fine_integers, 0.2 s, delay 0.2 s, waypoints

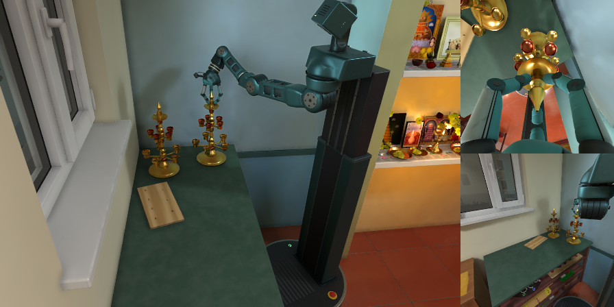R 287 -563 364, 0 0 -100, -99 -15 0, 25, tips 0 -21 153, 18 10 153, -19 11 152. Base. Camera 947 925 1019, -40 -76 -51, -89 45 3
28696,-56278,36389,-23820,20475,-14,2534,0,-2066,15266,1795,1037,15311,-1864,1076,15243,0,0,0

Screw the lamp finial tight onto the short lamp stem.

28638,-56233,36376,-20911,23455,-67,716,0,-1489,15023,1011,588,14954,-1183,671,14968,0,1,-3
